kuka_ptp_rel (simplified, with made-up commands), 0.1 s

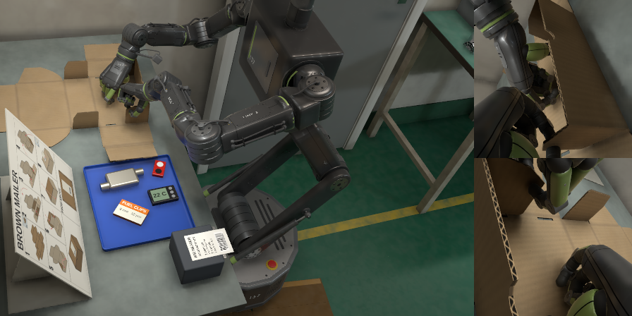R joints 11 37 -11 107 52 -73 -22, 448 -267 797, 1 -1 -100, 75 66 0, 22, tips 16 21 105, 17 72 106, 6 44 73, -10 41 64, -21 39 58. L joints 77 10 -101 99 37 -49 23, 441 -147 852, 41 8 -91, -20 98 0, 0, tips 17 -36 106, 19 -51 108, 6 -45 63, -10 -42 56, -22 -42 51. Torso joints 410. Base. Camera 776 1087 2112, -36 -58 -73, -92 34 19

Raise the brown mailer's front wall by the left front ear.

R: GRIP(25.3)
L: PTP_REL {A1 0.00, A2 0.13, A3 0.06, A4 0.44, A5 -0.03, A6 -0.12, A7 0.07}
L: GRIP(0.1)
